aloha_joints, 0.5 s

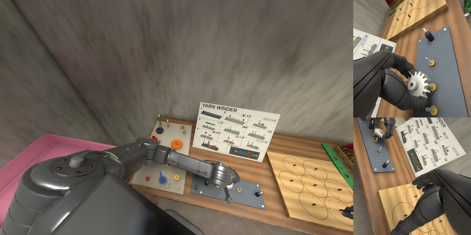R joints -30 77 23 94 111 -65 -65, 400 -463 208, 0 0 -100, 58 82 0, 81, tips 13 -10 103, 18 89 104, 3 90 105, -11 90 102, -24 88 86. L joints 40 16 -83 103 16 -65 46, 392 -95 72, 0 0 -100, -74 67 0, 43, tips 13 -11 105, 21 -65 105, 5 -69 106, -8 -35 48, -18 -35 43. Torso joints 808. Base. Camera 123 36 700, 61 34 -72, 49 -87 0
[0.702, 0.280, -1.442, 1.795, 0.280, -1.133, 0.801, 0.54, 0.013, -0.011, 0.105, 0.021, -0.065, 0.105, 0.005, -0.069, 0.106, -0.008, -0.035, 0.048, -0.018, -0.035, 0.043, -0.515, 1.340, 0.404, 1.638, 1.943, -1.140, -1.140, 1.00, 0.013, -0.010, 0.103, 0.018, 0.089, 0.104, 0.003, 0.090, 0.105, -0.011, 0.090, 0.102, -0.024, 0.088, 0.086, 0.808, 0.000, 0.000, 0.000]

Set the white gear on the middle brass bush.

[0.679, 0.245, -1.456, 1.752, 0.243, -1.114, 0.814, 0.35, 0.013, -0.026, 0.103, 0.019, -0.059, 0.105, 0.005, -0.060, 0.104, -0.008, -0.035, 0.048, -0.018, -0.035, 0.042, -0.515, 1.340, 0.404, 1.638, 1.944, -1.140, -1.140, 1.00, 0.013, -0.010, 0.103, 0.018, 0.089, 0.104, 0.003, 0.090, 0.105, -0.011, 0.090, 0.102, -0.024, 0.088, 0.086, 0.808, 0.000, 0.000, 0.000]
